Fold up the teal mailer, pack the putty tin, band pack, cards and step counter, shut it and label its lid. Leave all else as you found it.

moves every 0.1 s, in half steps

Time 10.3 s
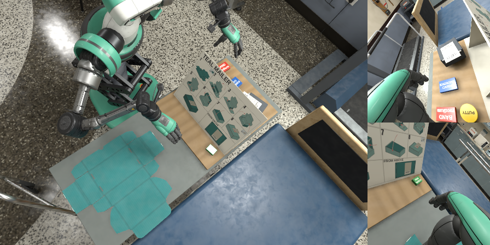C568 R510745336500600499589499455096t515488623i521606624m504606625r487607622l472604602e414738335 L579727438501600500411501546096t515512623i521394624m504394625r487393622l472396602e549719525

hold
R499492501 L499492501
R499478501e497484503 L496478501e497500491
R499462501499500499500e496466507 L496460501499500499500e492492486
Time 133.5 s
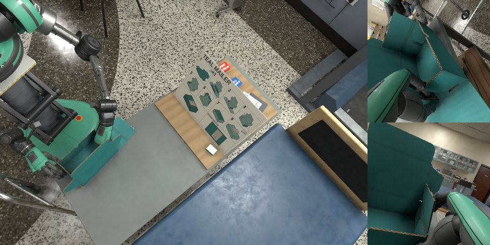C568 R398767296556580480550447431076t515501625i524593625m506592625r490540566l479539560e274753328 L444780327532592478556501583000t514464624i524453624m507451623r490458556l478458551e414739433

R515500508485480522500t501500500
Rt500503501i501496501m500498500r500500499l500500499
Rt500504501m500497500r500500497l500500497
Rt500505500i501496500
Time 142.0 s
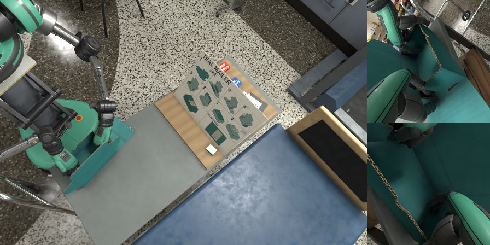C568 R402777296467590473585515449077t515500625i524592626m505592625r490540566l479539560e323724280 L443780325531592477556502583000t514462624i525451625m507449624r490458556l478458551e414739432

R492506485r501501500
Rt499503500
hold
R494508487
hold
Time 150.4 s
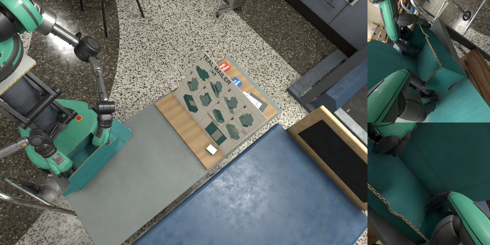C568 R402776295485597479582501443075t515502624i524592626m508591625r490541568l479539560e314724278 L442779324531592477556502583000t515461624i525450625m508448624r490458556l478458551e414739431

R496498493513504499500
R499494493516504494500
R499496493516504491500r500499498
R499508493512504495500t499500500
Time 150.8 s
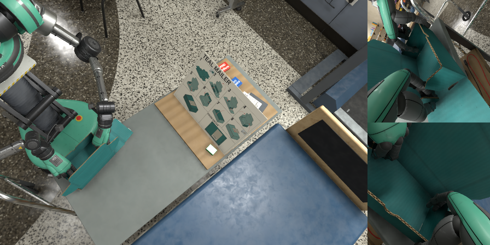C568 R402775295489599489582503443075t516503624i524592626m504594625r489540566l479539560e310722277 L442779324531592477556502583000t515461624i525450625m508448624r490458556l478458551e414739431

R499520493t499499500r501499499
R497528494t499498500m497500500
R496534496t499499500r501500500
R495538494
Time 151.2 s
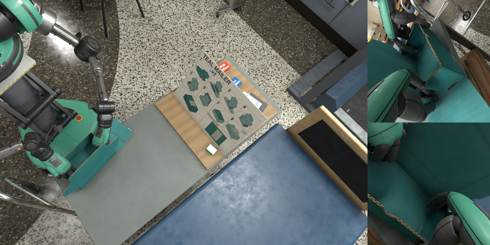C568 R402775295492599489582500443077t515501624i524592626m504592625r490539565l479539560e309723277 L442779324531592477556502583000t515461624i525450626m508448624r490458556l478458551e414739431

R495540494m498501501
R493540495r500501501
R493540495m499502501
R493540495508502506500t500502501
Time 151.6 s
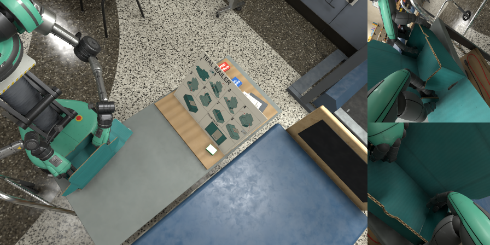C568 R402776295492599487582499443077t515500624i524592626m504591626r491539565l479539560e309723277 L442779324531592477556502583000t515461624i525450626m508448624r490458556l478458551e414739431

Rr499501502
R493538495t500503501m500503500r499502502
R492526494511504506500
R490514492511506506500m501502500
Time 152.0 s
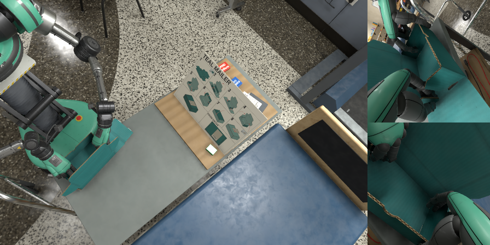C568 R402775295492599488582499442077t515501625i524592626m505593626r490540566l479539560e309723277 L442779324531592477556502583000t515461624i525450625m508448624r490458556l478458551e414739431

R492510491505508509500t500503500
R493508490498510510500
R492508488497510508500
R494508487498508507500m497498500
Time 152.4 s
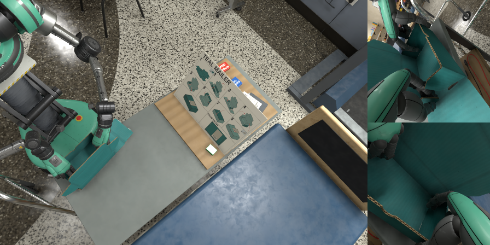C568 R401776295488599488579502439076t515503625i524592626m510596625r490541567l479539560e311723277 L442779324531592477556502583000t515461624i525450626m508448624r490458556l478458551e414739431

Rm496497500r500499500
Rt500500499m495496500
Rt500499499m495495500r500499499
Rm494495501
Rm494494501
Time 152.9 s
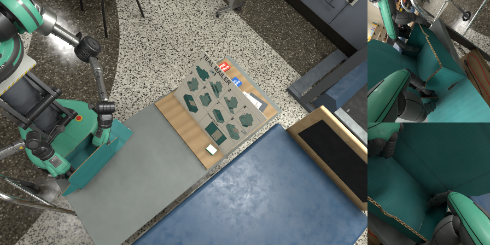C568 R401776294487598488579503438076t515502624i524592626m510595625r490540566l479539560e311723277 L442779324531592477556502583000t515461624i525450626m508448624r490458556l478458551e414739431

R493508490498506504500m493494501
R493510490492508510500t500499501
R492512488485508513500m492493501
R489514485482510516500
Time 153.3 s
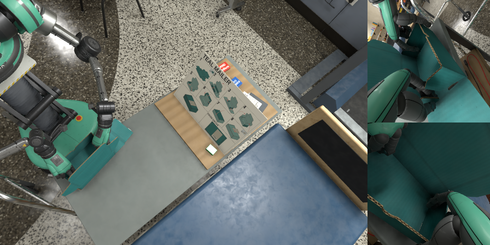C568 R400776294482597481578502437077t515501625i524592626m509594625r490540566l479539560e313724278 L442779324531592477556502583000t515461624i525450626m508448624r490458556l478458551e414739431

R488514484482510519500m491492500
R488512481484510518500m491492500
R486512478487510515500
R486512478491510511500t501502500
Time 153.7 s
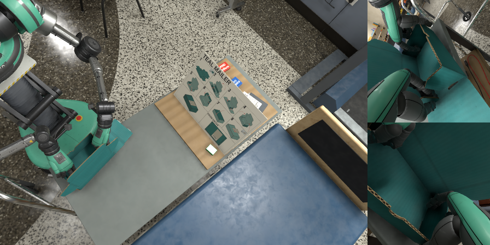C568 R400776294475593473577502437078t514500624i524592626m510594625r490540566l479539560e318725280 L441779324531592476557503582000t515460623i526449626m508447625r490458556l478458551e414739431

Rt501503500m488491501
hold
Rm488490500
Rt502502500
R488516478
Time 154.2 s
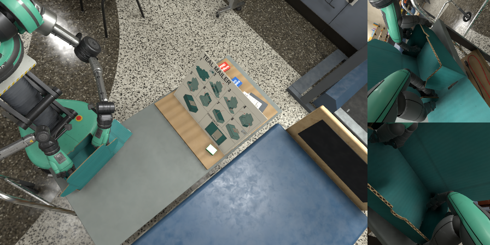C568 R400776294474593472578502437077t514501624i524592626m509593625r490540566l479539560e319725280 L441779323530592476557503582000t515460623i526448626m508447625r490458556l478458551e414739431

R487524480498512507500t502502500m488490500e503498500
R484530479m488490500r500501501
R484534479
R484534479500512508500m487490500
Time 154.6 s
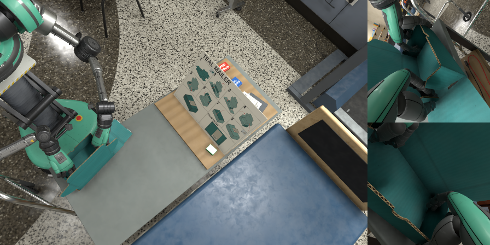C568 R400777294475592471577501437076t515502624i524592626m509592625r491540565l479539560e319725280 L441779324531592476557503582000t515460623i526448626m508447625r490458556l478458551e413739431

Rt501502501m487490500
hold
Rm486489500
hold
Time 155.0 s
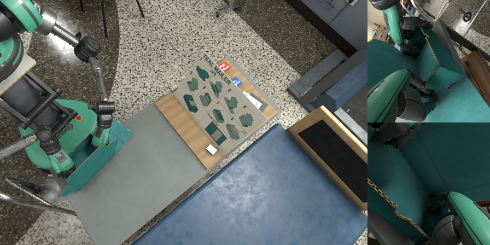C568 R400777294475592470577501437075t515502625i524592626m508592625r491540566l479539560e320725280 L441779324531592476557503582000t515460623i526448626m508447625r490458556l478458551e413739431

Rr498500502
hold
R483518481504512504500
R485506481507514496500m488490499
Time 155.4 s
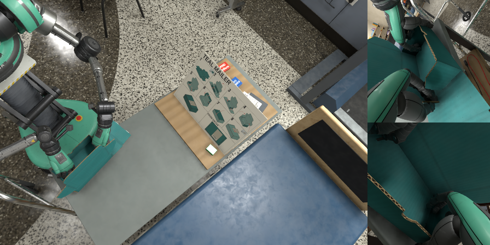C568 R399779293474592471577502436073t515502625i524592626m500588625r489540567l479539560e319725280 L442780324531592476557502582000t511462624i524454624m508446625r490457555l478458551e414739431

R496484490513510488500m493494499r500500499
R495486491516508488500t500501500
R492502491513508491500m496497500r501500499
R491520490507506496500t499499500m498500500r501500499
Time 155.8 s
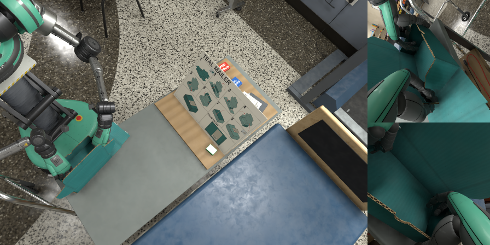C568 R399777293482596481575501434070t516503625i524592626m497585625r489540567l479539560e314724278 L442780324531592476558502582000t511462624i524454624m508445625r490457555l478458550e414739431

R493526490506506500500m499502500
R492528491m500503501
R492528491m501505501
R491528490506504503500m502507501r500501500
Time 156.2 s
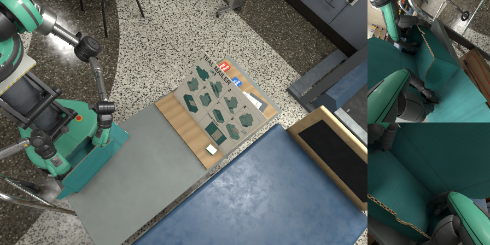C568 R400778293482597481575501434073t515502625i524592626m497587626r490540566l479539560e314725279 L442780324532592476558501582000t510462624i524455624m508445626r490457555l478458550e414739431

R491524490m504505500
Rm505503500
Rt500498500i500498500m507498500 L507520507t506479492i497507497m497511495r500500501
R496506496503502500500i500493500m505492500 L504510504503498503500t502493498i499502499m499504498
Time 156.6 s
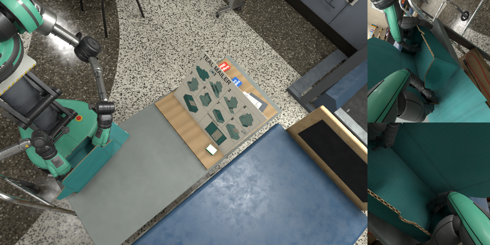C568 R399780293481597481575502434075t515501625i524592626m503591626r490540566l479539560e314725279 L442780324532592476558501582000t510462624i524455624m508445626r490456555l478458550e414739431

R499500501500500500500i500489500m503489500 L500498500500500500500t500501500i500499500m501500500
R500492508t500499500i500489500m501494500 Lt500501500i500498500m501499500
R499480517i500496500m500495500 L501498499t501502500i500497500m500498500
R498452518t500501500m500499500 L497494497t501502500m500497500
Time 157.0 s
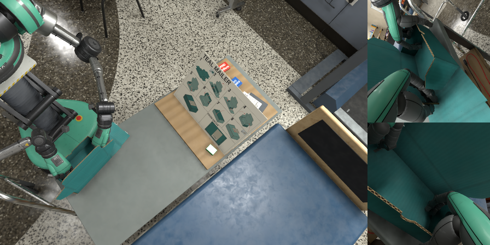C568 R399778294481596481575502434067t515499625i524580626m506582626r490540566l479539560e314725279 L442779324532592476558501581001t510464624i524452624m509443626r490457556l478458551e414739431

R498424515t501509501i499498500m500495499r500500499l500501499 L495492491t502505500i501492501m500494500r500501501l500501501
R498412510t501520500i499492499m500491497r500500497l500500497e512472486 L491494487t503510500i502484502m499490500r500502503
R500418508500494500500t500502500i500498500m500499500r500500501l500501500 L491496484t503514500i500481501m498487499r500503505l501502505
R508450506499464499500t500501499r500500501l500500501 L491492484t503517500i500484500m498485499r500502506l501501503
